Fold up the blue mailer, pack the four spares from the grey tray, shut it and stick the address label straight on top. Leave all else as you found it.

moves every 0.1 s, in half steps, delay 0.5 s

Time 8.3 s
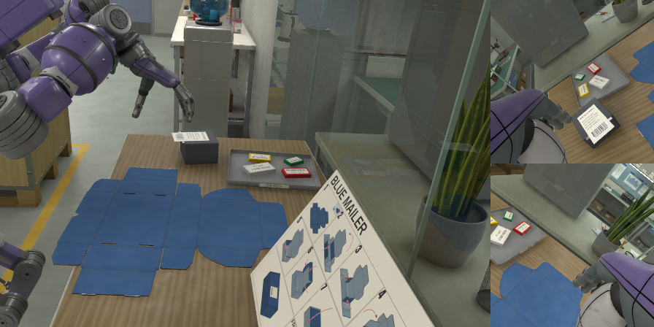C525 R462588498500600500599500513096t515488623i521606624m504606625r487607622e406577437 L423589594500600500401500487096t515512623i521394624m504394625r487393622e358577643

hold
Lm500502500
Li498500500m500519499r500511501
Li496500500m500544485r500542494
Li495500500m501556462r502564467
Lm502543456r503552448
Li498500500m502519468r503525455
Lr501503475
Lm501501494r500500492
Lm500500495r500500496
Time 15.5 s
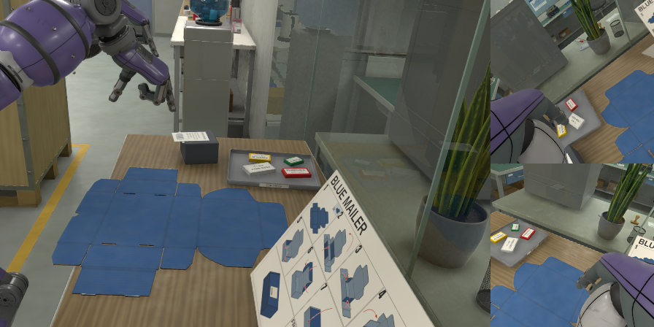C525 R456573473477591534597518516072t515488623i516605624m506544574r490540566e401561401 L434565553500600500400500497072t515512623i516394624m506456574r490460566e386569601

R501460541571520567500e495530491
R522458525571526574500e493536490
R543456511571532582500e490534488
R556450501571534588500e491530490
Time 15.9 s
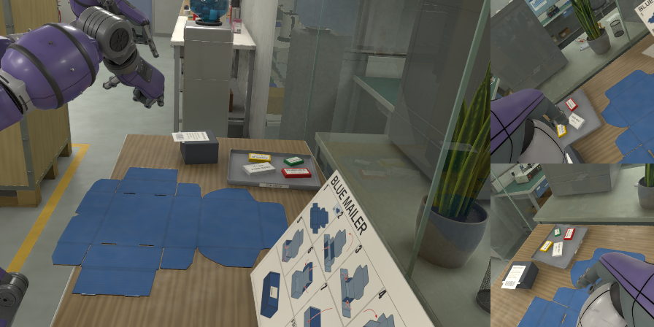C525 R449573489455560566589537527072t515488623i516605624m506544574r490540566e400566399 L434566553500600500400500497072t515512623i516394624m506456574r490460566e386569601

R563444503574536600500e497526497
R562442505575534610500e501522502
R562458505573530619500e504516505
R560490500568524624500e504512505
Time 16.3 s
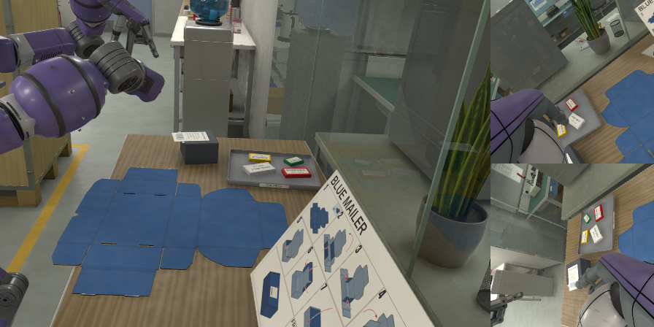C525 R448563498452498588571558540072t515488623i516605624m506544574r490540566e400572398 L434566553500600500400500497072t515512623i516394624m506456574r490460566e386569601

R559530496564524630500
R549568497558524633500
R531602498551524635500
R520630490543526631500e501514504
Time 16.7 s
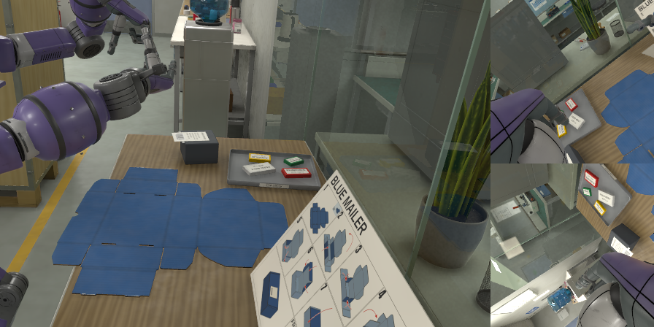C525 R463549499499435576536571561072t515488623i516605624m506544574r490540566e399577397 L434566553500600500400500497072t515512623i516394624m506456574r490460566e386569601

R524646468529532618500e502518506
R530656446517536605500e499520502
R523652433508534595500e498516501
R502648433505532590500e495516497
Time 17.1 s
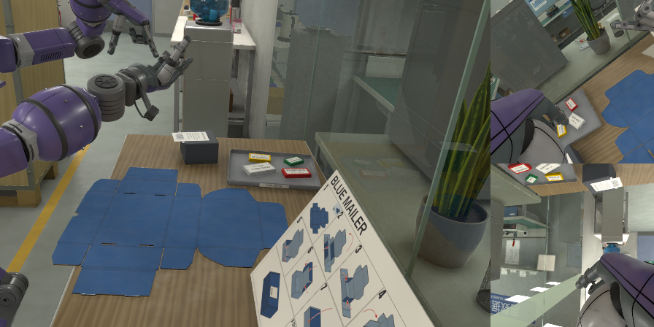C525 R478557497578449535488543589072t515488623i516605624m506544574r490540566e400580399 L434565553500600500400500497072t515512623i516394624m506456574r490460566e386569601

R479638441504526586500e495516497
R463624448505522584500e495514497
R451608458503518578500e496514499
R442590464504514572500
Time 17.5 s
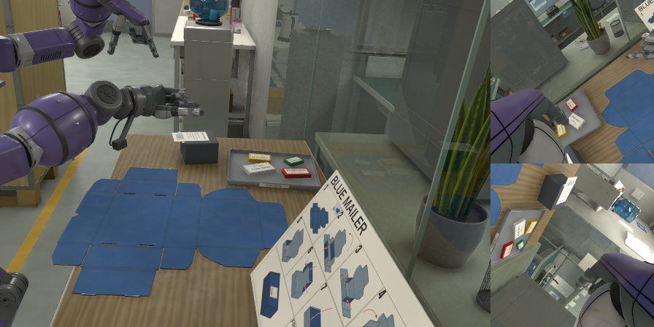C525 R483585490598512513485514598072t515488623i516605624m506544574r490540566e400584399 L434566553500600500400500497072t515512623i516394624m506456574r490460566e386569601

R439572474504510565500
R438556480504508559500
R442542485506506552500
R447532488507504546500
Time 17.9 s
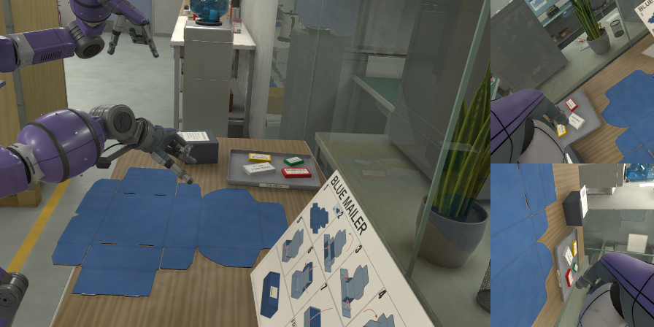C525 R480616477575566497499506600072t515488623i516605624m506544574r490540566e399587399 L434566553500600500400500497072t515512623i516394624m506456574r490460566e386569601

R454522490505502538500
R461514494504500530500
R470510496505500524500
R479506498503500518500
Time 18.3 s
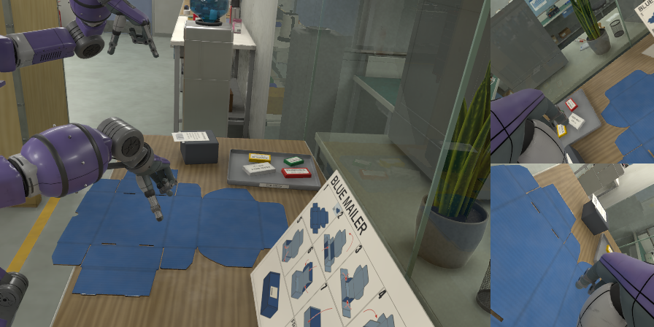C525 R466633471536593494504504600072t515488623i516605624m506544574r490540566e398590398 L434566553500600500400500497072t515512623i516394624m506456574r490460566e386569601

R489504499501500510500
R496502499
hold
hold
